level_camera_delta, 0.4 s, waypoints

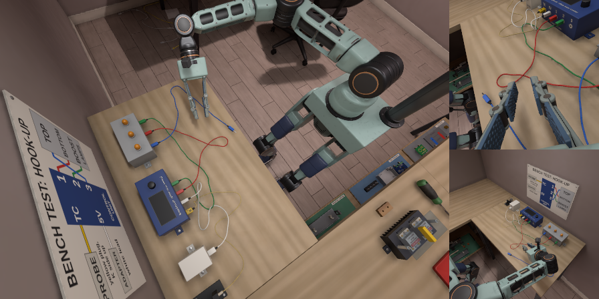R -42 646 407, 20 63 -75, -97 0 -26, 27. Camera 744, 7 93 37, 100 -7 0

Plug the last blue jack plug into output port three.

R540504530501449499503
